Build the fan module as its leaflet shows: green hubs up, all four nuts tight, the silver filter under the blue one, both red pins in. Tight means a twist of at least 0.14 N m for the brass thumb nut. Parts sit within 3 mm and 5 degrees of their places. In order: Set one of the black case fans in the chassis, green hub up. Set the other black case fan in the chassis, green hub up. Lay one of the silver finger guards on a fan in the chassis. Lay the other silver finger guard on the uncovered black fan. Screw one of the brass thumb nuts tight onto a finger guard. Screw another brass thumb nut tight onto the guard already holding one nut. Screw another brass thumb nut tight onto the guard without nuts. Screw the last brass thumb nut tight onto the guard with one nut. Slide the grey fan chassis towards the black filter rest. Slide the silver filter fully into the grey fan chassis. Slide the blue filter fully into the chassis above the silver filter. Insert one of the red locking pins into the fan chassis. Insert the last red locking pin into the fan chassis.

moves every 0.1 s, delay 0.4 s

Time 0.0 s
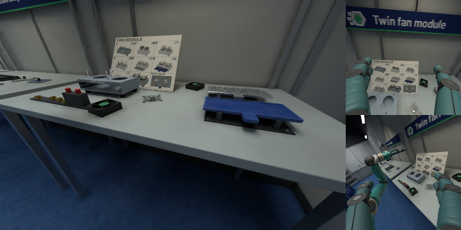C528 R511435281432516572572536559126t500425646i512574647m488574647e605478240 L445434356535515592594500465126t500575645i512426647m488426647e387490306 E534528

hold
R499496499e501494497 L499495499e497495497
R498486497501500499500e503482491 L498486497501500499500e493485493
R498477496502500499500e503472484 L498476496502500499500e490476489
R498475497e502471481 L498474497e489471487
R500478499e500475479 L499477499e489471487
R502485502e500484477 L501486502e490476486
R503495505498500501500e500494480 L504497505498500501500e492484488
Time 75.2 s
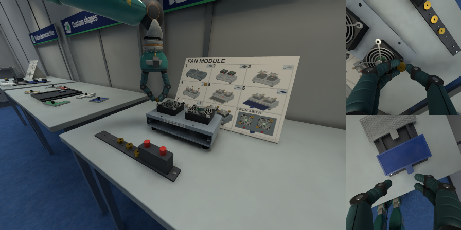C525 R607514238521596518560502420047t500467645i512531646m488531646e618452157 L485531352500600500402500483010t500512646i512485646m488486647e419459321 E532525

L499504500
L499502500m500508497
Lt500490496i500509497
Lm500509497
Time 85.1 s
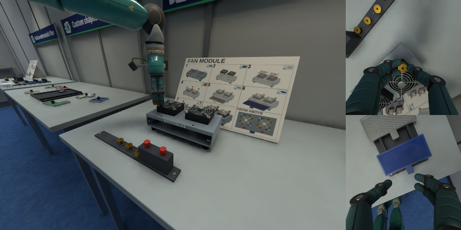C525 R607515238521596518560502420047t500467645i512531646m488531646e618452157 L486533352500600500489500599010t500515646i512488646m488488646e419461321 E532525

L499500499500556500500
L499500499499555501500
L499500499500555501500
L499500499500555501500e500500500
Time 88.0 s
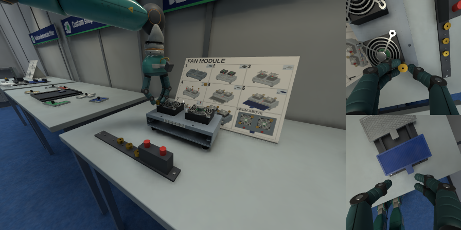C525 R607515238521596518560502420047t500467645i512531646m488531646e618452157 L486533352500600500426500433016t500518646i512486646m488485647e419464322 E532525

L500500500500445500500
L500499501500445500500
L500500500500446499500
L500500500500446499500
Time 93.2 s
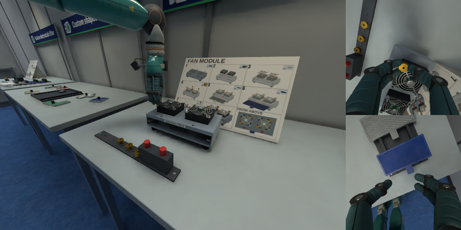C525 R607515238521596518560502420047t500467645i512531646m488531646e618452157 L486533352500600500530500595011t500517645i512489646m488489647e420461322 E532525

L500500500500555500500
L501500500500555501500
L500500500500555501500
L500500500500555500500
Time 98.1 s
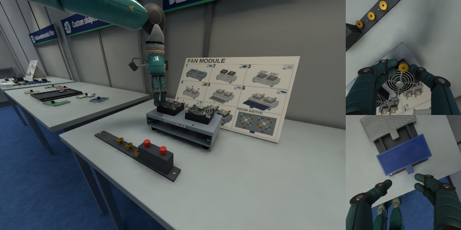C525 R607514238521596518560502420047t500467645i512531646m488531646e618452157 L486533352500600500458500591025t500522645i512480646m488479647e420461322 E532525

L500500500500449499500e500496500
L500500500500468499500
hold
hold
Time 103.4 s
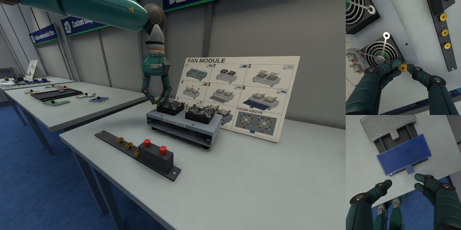C525 R607514238521596518560502420047t500467645i512531646m488531646e618452157 L486533352500600500412500453010t500516646i512489646m488488647e419464322 E532525

L500500500500447499500t500505499i500493500e500496499
L500500500500445500500t500502499
L500499500500445500500i500498500
L500502500500445500500t500499500
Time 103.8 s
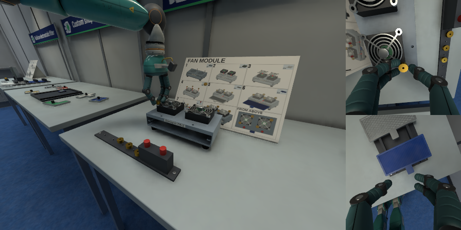C525 R607514238521596518560502420047t500467645i512531646m488531646e618452157 L487533352500600500448500415020t500521646i512484646m488484647e419464322 E532525

L500500500500446499500
L500500500500446499500
L500500500500445500500e500496500
L500500500500445500500
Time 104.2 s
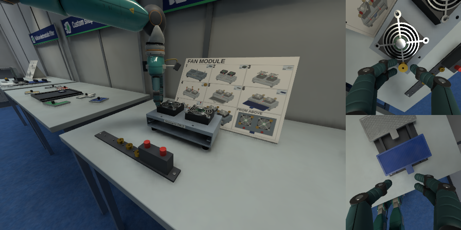C525 R607515238521596518560502420047t500467645i512531646m488531646e618453157 L487534352500600500528500404026t500523645i512479646m488479647e419464322 E532525

L500499500500445499500
L500499500500445499500
L500500500500446500500
L500500500500446500500e502497500
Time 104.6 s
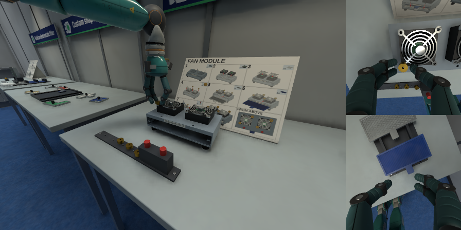C525 R607515238521596518560502420047t500467645i512531646m488531646e618452157 L487534352500600500584500446026t500522645i512479646m488479647e420463322 E532525

L500500501500445500500
L500500501500445500500
L500501499500445500500
L500500500500446499500
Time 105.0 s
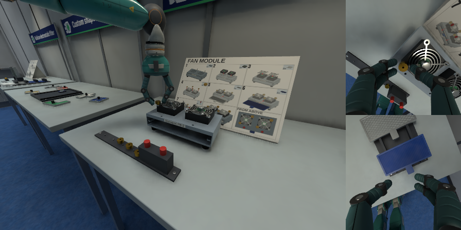C525 R607514238521596518560502420047t500467645i512531646m488531646e618452157 L487533352500600500597500524026t500522645i512479646m488479647e419463322 E532525

L500500500500446499500e500496500
L500500500500445500500
L500500500500445500500
L500499500500445499500
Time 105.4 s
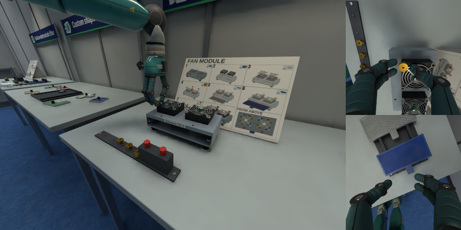C525 R607515238521596518560502420047t500467645i512531646m488531646e618453157 L487533352500600500547500588026t500522645i512479646m488479647e420462322 E532525

L499500500500446499500
L500500500500446500500
L500500500500445500500e502496500
L500500500500445499500
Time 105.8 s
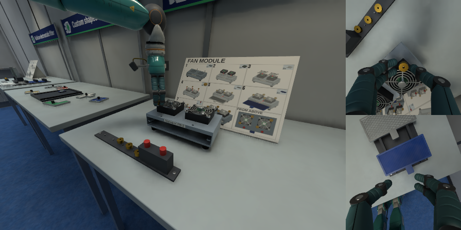C525 R607514238521596518560502420047t500467645i512531646m488531646e618452157 L487533352500600500458500591026t500522645i512479646m488479647e420461322 E532525

L500500500500446499500
L500501500500449500500
L500500500500468500500
L500500500500489500500
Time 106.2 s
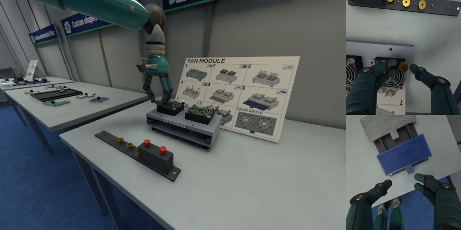C525 R607514238521596518560502420047t500467645i512531646m488531646e618452157 L487533352500600500409500541026t500522645i512479646m488479647e420460322 E532525

hold
hold
Lt500495500i500505500m500506500
hold
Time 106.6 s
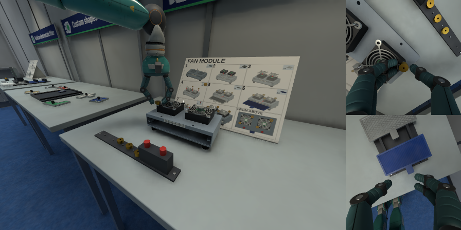C525 R607515238521596518560502420047t500467645i512531646m488531646e618452157 L487533352500600500402500483026t500522645i512479646m488479647e420460322 E532525

Lt500495500i500505500m500506500
Lt500501500i500505500m500506500
L500500500500501500500t500501500i500505500m500506500
Li500505500m500506500
L500500500500502500500i500505500m500501499
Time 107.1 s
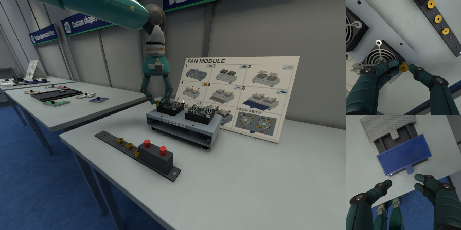C525 R607515238521596518560502420047t500467645i512531646m488531646e618452157 L487533352500600500401500483018t500519645i512483647m488484647e420460322 E532525

L500500500500504500500i500505500
L499500500500508500500t500496499i500503499m500505498
L499500500500516500500t500487495i500508496m500512496
L499500500500531500500t500482493i500513494m500516494
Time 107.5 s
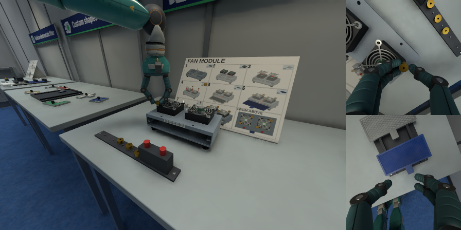C525 R607515238521596518560502420047t500467645i512531646m488531646e618452157 L487533352500600500401500484014t500520646i512488647m488488648e420460322 E532525

L500500500500545501500i500513494e501498500
L500499500500551501500
L500499500500553500500
L500500500500553500500
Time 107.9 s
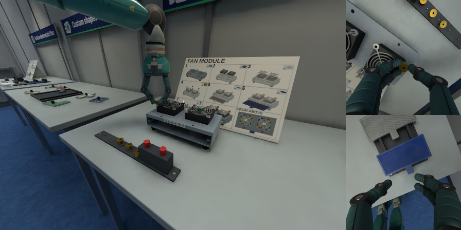C525 R607515238521596518560502420047t500467645i512531646m488531646e618452157 L487533352500600500400500504011t500518645i512490647m488490647e420460322 E532525

L500500500500553501500
L500499500500553501500
L500499501500553500500
L500500501500553500500
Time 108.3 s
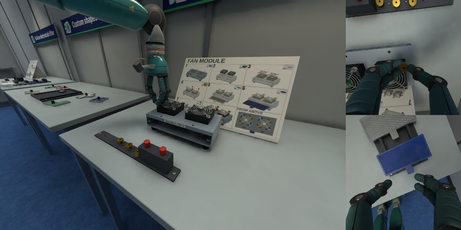C525 R607514238521596518560502420047t500467645i512531646m488531646e618452157 L486533352500600500431500572009t500517645i512490646m488491646e420460322 E532525

L500500500500553501500e501498500
L501499500501553501500t500483492i500514493m500515494
L501499500500553500500t500485493i500512494m500513495
L501499500500554500500t500484493i500514494
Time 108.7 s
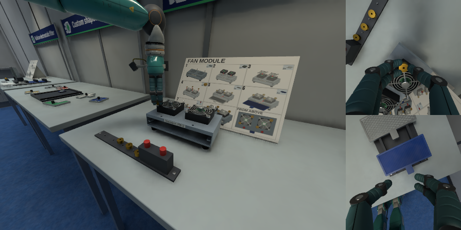C525 R607514238521596518560502420047t500467645i512531646m488531646e618452157 L486533352500600500503500600009t500517645i512490646m488491646e420462322 E532525

L501500500500554500500t500482491i500515492m500515493
L501500500500553500500t500485493i500513494m500513494
L501499500500553500500
L501499500500553500500t500484493i500514494m500514494e500498500
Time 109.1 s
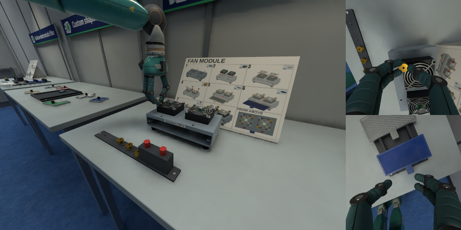C525 R607514238521596518560502420047t500467645i512531646m488531646e618452157 L486533352500600500574500567009t500517645i512490646m488491647e420462322 E532525

L501499500500553500500t500482492i500516493m500515493
L501499500501553500500t500480490i500518491m500517492
L501499500501552500500t500479490m500518492
L501499500500543500500
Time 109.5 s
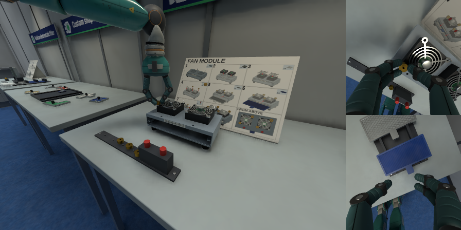C525 R607515238521596518560502420047t500467645i512531646m488531646e618452157 L486534352500600500600500494009t500517645i512490646m488491647e419463322 E532525

L501499500500533500500
L501499500500528500500
L501499500500527500500
L501499500500527500500
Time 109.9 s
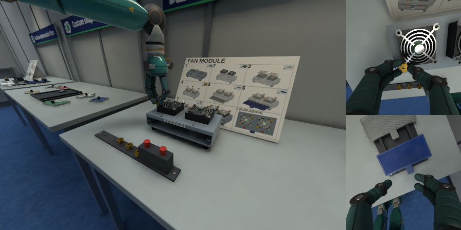C525 R607514238521596518560502420047t500467645i512531646m488531646e618452157 L486533352500600500567500426009t500516645i512490646m488491647e419463322 E532525

L501499500500527500500
L501499500500527500500
L502499500500527500500i500521490m500515493e501497500
L502499499500527500500m500512494
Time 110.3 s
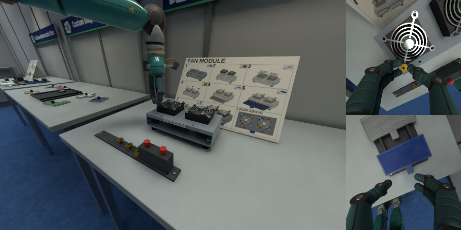C525 R607514238521596518560502420047t500467645i512531646m488531646e618452157 L486533352500600500531500405009t500517645i512490646m488491647e419464322 E532525

L503499499500527500500
L503499499500527500500i500522489m500509495
L503499499500527500500
L503499499499527500500
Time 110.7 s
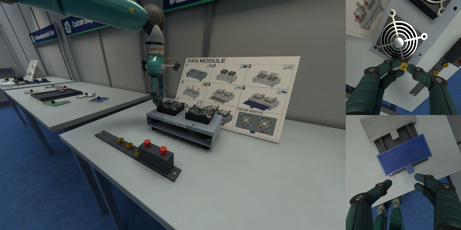C525 R607514238521596518560502420047t500467645i512531646m488531646e618452157 L486534352500600500491500400007t500516645i512489646m488496645e419463322 E532525

L503499499499528500500
L503499498500528500500
L503499497500527500500t500479490i500524488m500504498
L503499497500527500500
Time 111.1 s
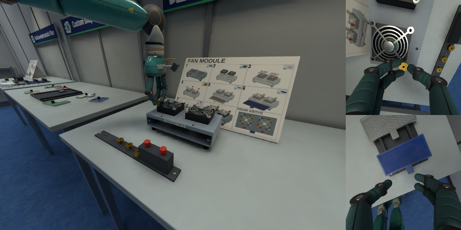C525 R607514238521596518560502420047t500467645i512531646m488531646e618452157 L486534353500600500453500412007t500516645i512488646m488496645e419464322 E532525

L503499497500526500500i500526487m500501499
L503499497499517500500
Lm500499500
hold
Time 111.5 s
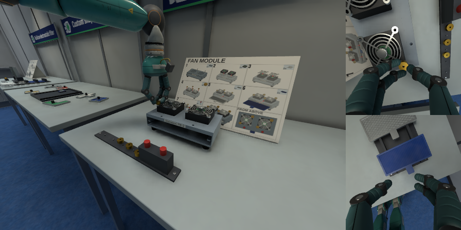C525 R607514238521596518560502420047t500467645i512531646m488531646e618452157 L486534353500600500422500437005t500515644i512486647m488500643e419464321 E532525

L500500500500500500500
L500500500i500527486m500498502
hold
hold
